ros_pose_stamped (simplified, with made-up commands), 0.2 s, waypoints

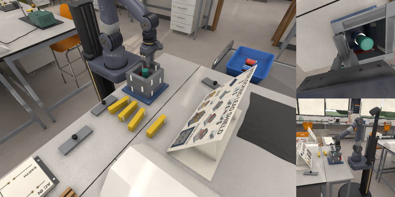R 350 9 136, 0 -1 -100, 0 -100 1, 25. Base. Camera 820 -595 644, -44 54 -72, 79 61 -3
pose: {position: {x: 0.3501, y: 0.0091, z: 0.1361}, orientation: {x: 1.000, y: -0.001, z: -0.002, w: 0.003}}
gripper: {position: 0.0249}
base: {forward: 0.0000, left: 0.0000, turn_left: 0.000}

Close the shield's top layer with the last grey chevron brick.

pose: {position: {x: 0.3516, y: 0.0071, z: 0.1249}, orientation: {x: 1.000, y: -0.001, z: -0.002, w: 0.003}}
gripper: {position: 0.0000}
base: {forward: 0.0001, left: 0.0000, turn_left: 0.000}
